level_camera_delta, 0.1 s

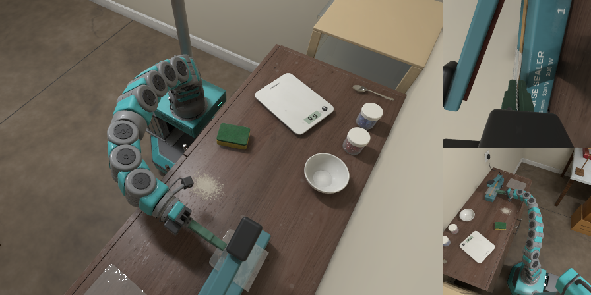R -28 699 159, 82 24 -52, -20 97 13, 2. Camera 1574, -3 85 52, 100 4 0

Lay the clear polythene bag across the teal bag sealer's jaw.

R495503502501500501499
